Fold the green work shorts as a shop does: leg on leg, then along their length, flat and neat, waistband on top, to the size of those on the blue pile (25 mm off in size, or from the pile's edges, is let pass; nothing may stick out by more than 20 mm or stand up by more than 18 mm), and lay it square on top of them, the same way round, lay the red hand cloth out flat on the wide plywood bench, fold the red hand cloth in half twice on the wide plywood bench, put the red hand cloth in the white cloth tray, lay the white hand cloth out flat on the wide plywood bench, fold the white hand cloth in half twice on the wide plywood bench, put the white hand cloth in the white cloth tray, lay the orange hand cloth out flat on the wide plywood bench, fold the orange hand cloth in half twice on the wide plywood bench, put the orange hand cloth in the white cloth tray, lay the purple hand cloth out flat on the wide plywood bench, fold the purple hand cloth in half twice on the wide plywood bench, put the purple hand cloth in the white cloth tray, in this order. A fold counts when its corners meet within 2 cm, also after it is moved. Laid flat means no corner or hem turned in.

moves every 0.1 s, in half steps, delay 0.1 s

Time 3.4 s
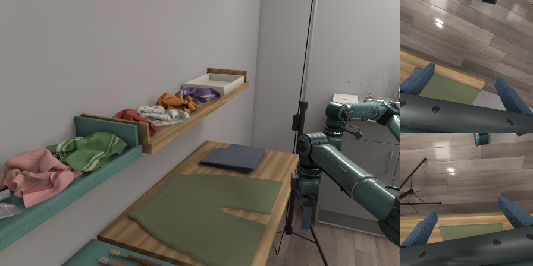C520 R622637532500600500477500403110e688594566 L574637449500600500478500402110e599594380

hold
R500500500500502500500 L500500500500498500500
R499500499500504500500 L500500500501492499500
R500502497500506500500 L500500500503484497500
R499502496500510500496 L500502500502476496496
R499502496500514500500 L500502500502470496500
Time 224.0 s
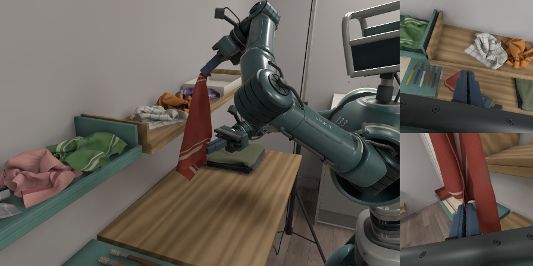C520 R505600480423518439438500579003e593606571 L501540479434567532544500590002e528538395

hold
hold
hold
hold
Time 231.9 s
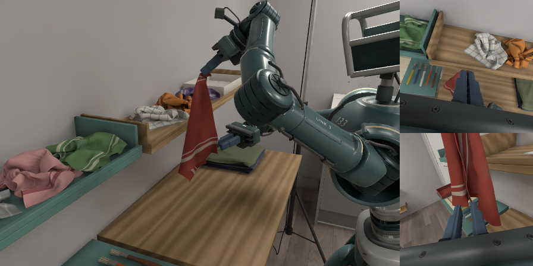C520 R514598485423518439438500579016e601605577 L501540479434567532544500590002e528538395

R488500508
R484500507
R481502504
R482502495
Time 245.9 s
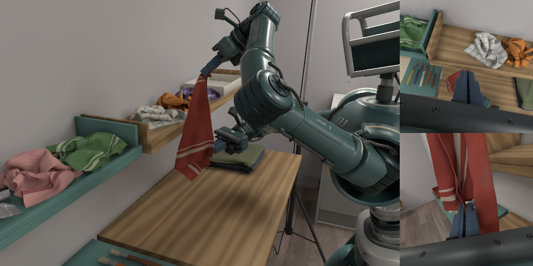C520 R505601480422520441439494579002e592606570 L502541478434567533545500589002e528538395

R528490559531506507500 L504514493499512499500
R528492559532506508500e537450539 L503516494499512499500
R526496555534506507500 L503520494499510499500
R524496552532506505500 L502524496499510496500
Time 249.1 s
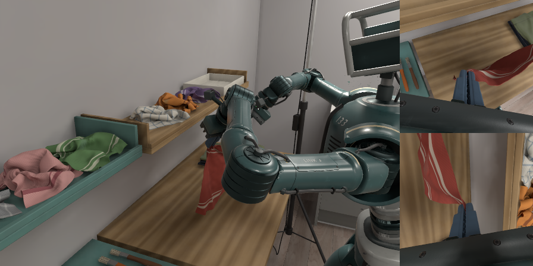C520 R530598532430571511430429510002e613565586 L506596481468579553585500552002e521568379

hold
hold
hold
hold
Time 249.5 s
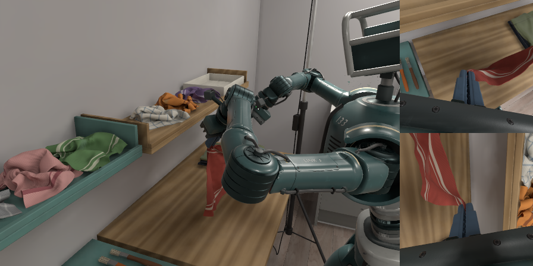C520 R530598532430571511430429510002e613565586 L506596481468579553585500552002e521568379

hold
hold
hold
hold
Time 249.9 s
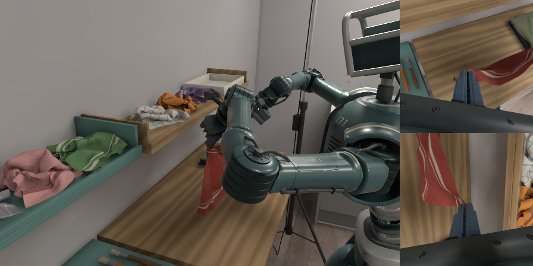C520 R530598532430571511430429510002e613565586 L506596481468579553585500552002e521568379

hold
hold
hold
hold
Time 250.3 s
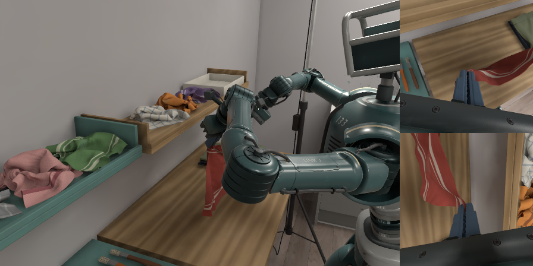C520 R530598532430571511430429510002e613565586 L506596481468579553585500552002e521568379

hold
hold
hold
hold
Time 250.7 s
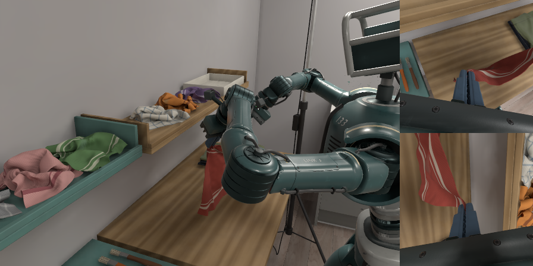C520 R530598532430571511430429510002e613565586 L506596481468579553585500552002e521568379

hold
hold
hold
hold
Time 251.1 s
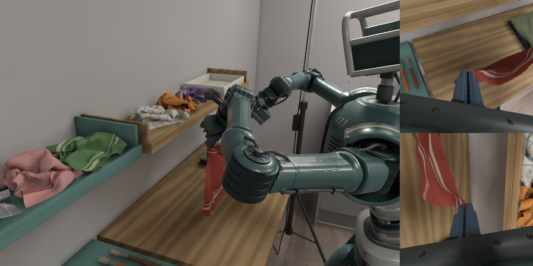C520 R530598532430571511430429510002e613565586 L506596481468579553585500552002e521568379

hold
hold
hold
hold
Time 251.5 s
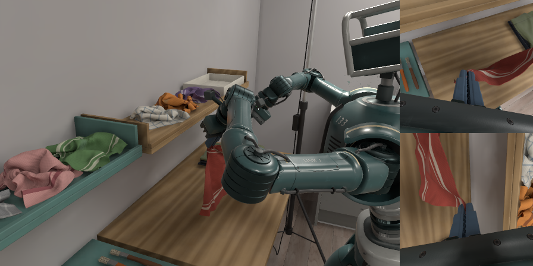C520 R530598532430571511430429510002e613565586 L506596481468579553585500552002e521568379

hold
hold
hold
hold
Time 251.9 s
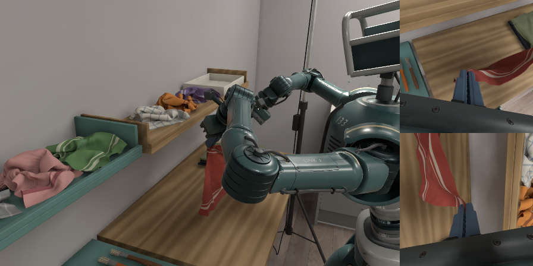C520 R530598532430571511430429510002e613565586 L506596481468579553585500552002e521568379

hold
hold
hold
hold
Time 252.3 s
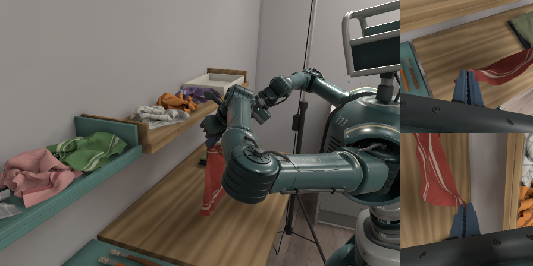C520 R530598532430571511430429510002e613565586 L506596481468579553585500552002e521568379

hold
R491504505 L491504503501498501500
R481510512501502504500 L480508505506496503500
R465518519501504510500 L464516512511494506500
R454524524501504513500e490518498 L451522515514490509500
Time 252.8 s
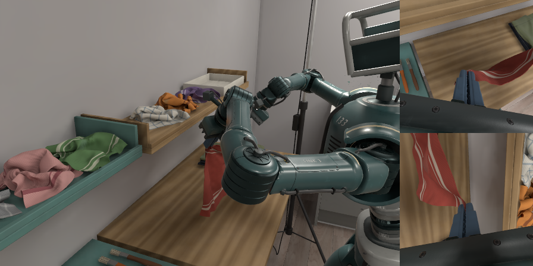C520 R528599533429570512431428511002e613566586 L504596482466577554585500553002e521569379

R447528528502504514500e492516500 L444526517515490510500
R447528528502504514500 L446526518515490510500
R447528525502504514500 L447524519517490512500
R447526525502504514500 L447524519517490512500
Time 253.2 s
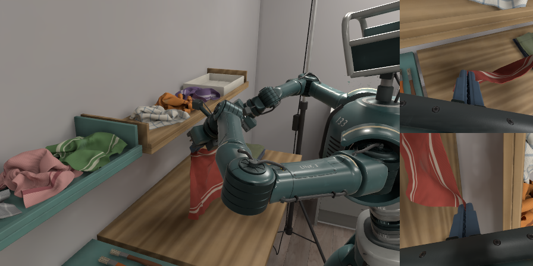C520 R517605539423562515439422512002e610570585 L493602485457568559580500559002e521575379

R447526525502504511500 L448526521517490512500e494522511
R448526524502504511500 L448524521515492513500
R460526518502504511500 L460526516514494512500
R474532510503504509500 L474532510511494509500
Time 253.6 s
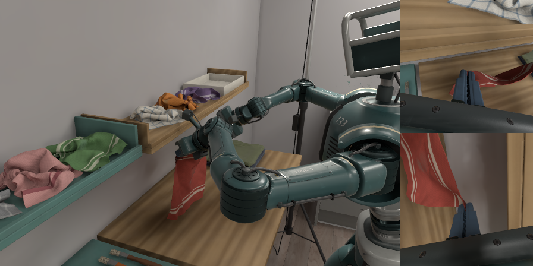C520 R505611544418554519447416512002e605575584 L481607490446556563576500565002e520581381

R499540499500502500500 L499540501501498501500
R522548491498500489500 L520548492493502493500
R534550487496500484500 L533550486489502491500
R540552484495502486500 L539550483488502490500
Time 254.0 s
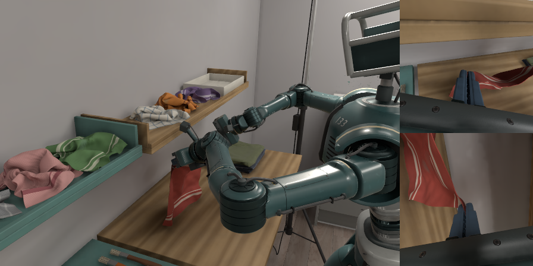C520 R504620545419555520447416513002e604580583 L480616490445555563575500566002e520586382

R547550480496502487500e503506500 L543550482488504490500
R550548478498502486500 L549550479489504491500e506506489
R555548476496502484500 L555548476489502491500e506506489
R557550474496502484500 L557548476488502490500e505504487
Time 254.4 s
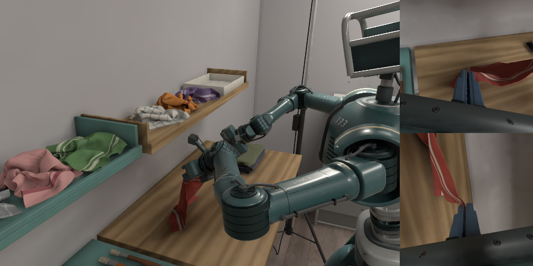C520 R514631540425564519438423516002e605582584 L490627486450564559577500564002e521588379

R556548475496502487500 L557548476488504490500
R556548475496502487500 L556548475489504491500
R557548476498502486500 L555548476490502490500
R555550476498502486500 L554550479490502490500
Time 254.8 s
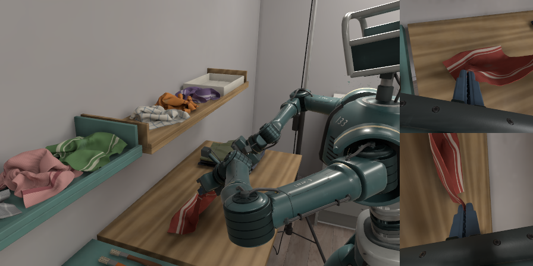C520 R527641535433572518431430519002e606586584 L502638481456572554578500563002e522591377

R555552476496502487500 L554552479490502493500
R556554475495502489500 L555552476490502493500
R556554475496502487500 L556552475490502493500e506518497
R556554475496502487500 L557554476490504493500e504516499
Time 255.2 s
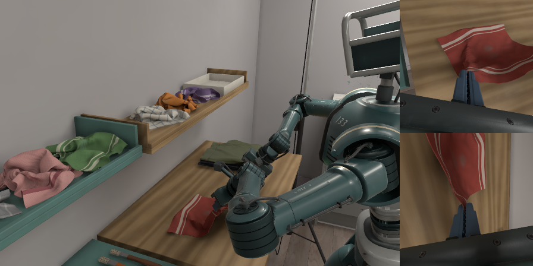C520 R539653529440578517425438522002e607592584 L514649476462578549579500562002e524596376

R555552476498502489500 L553552478490504493500
R552550476498502489500 L552550479490502493500
R547546478496502487500 L547546480490502493500
R543540482496502490500 L542542483490502493500
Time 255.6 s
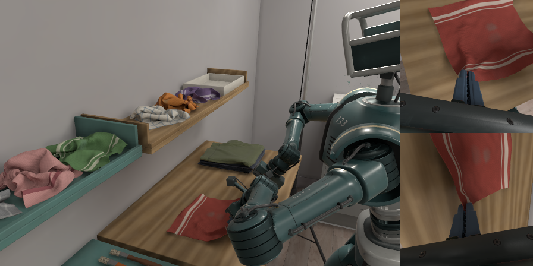C520 R551664524448584516420445525002e607599582 L526661471467584544580500560002e525600376

R537534484496502493500 L533538486493502496500
R536530486497502494500e499516493 L529536487496500496500
R532526487499500496500 L527532488496500496500
R529522487500500497500 L524528491
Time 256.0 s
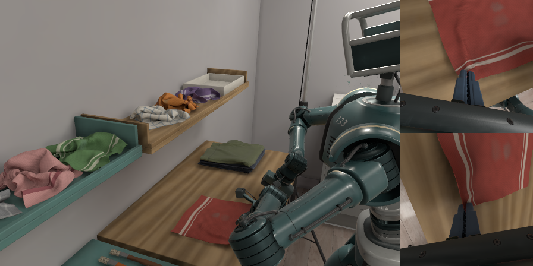C520 R560672520453587515417451528002e607604581 L534669467471587540580500559002e527605376

R524520488500502497500 L520526492496500498500e503514506
R522516491499502496500 L516522493e500508506
R514512495 L510516496497500497500
R507506496 L506510497
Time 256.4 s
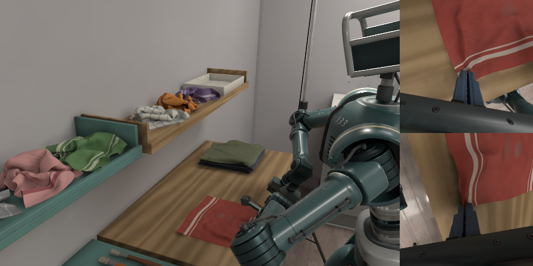C520 R565677518455588515417453528002e607607579 L539675465472589537580500559002e527608377

hold
R500500500 L501502499
hold
hold
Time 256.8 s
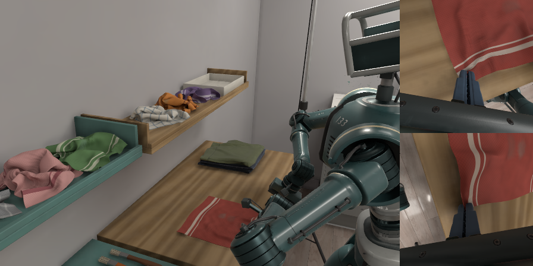C520 R566678517456588515416453528002e608608579 L540677465473589537580500559002e528609378

R500500500
R500500500500500500510 L500500500500500500510
R500500500500500500504 L500500500500500500504
L500498500500500500505
R503500500
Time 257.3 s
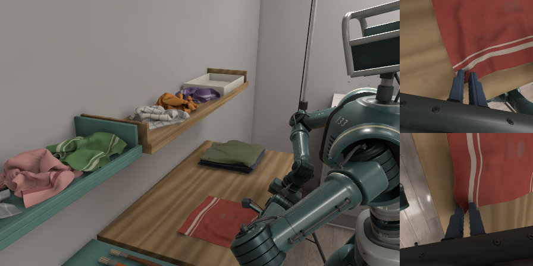C520 R566677517455588515416453528009e608608579 L540677465473589537580500559006e528609378

R503498500500500500513 L499498499500500500512
R504494499 L499496499
R504490499500500500512 L499492499
R509482497 L501484499
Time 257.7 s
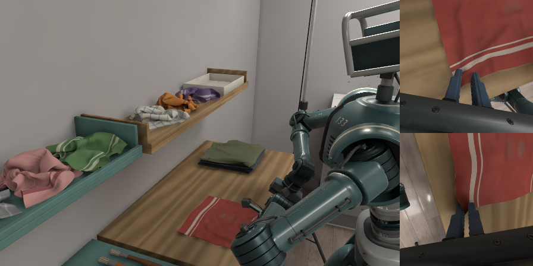C520 R567677517456588515416453528014e608608579 L540676465473589537580500559018e528608377

R513474496 L504476496500500500505
R511470498 L503472494500502500500
R507472499497502497506 L500472497497508500503
R499476501493502493500 L494476500496518498500
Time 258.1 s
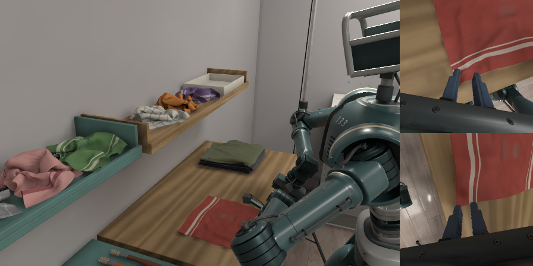C520 R569672517455588515416453528017e608606580 L540671464474589537581500559023e527606376

R487480507489502488504 L487482504493526498503
R477480511488502487500 L479486506492530497500
R467482514486502488504 L473488509490532495503e484458507
R461484517485502487500 L466488510492532497500e485460511
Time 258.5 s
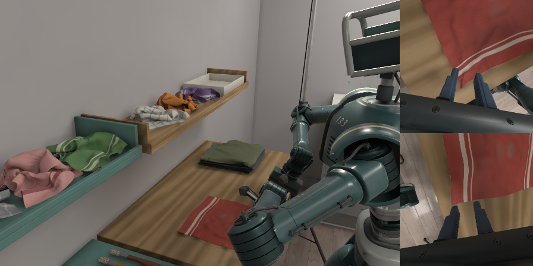C520 R567667518463592509414462533027e610601583 L538667465482591536590501543029e525600375

R460486518485502487504 L464488512492532497503e487466512
R460488518486502488500 L466492510492532497500e488472517
R461492517486502488500 L466496513492532497500
R464498514488502490500 L468498513493532498500
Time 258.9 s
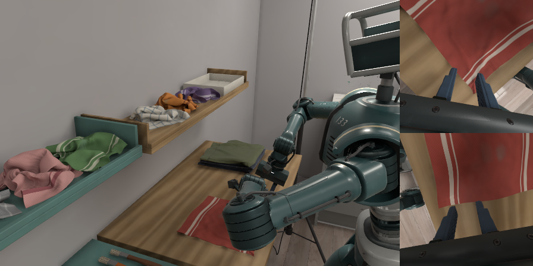C520 R558664522472596499411474538035e611594585 L530665467493594533598501520035e522592378

R466500513489500491503 L471498513496532501500
R467502514489498491500 L473500512496532501500
R467504514486498491500 L473502512496534501503
R467506514486500491500e489494497 L474504513497534500500
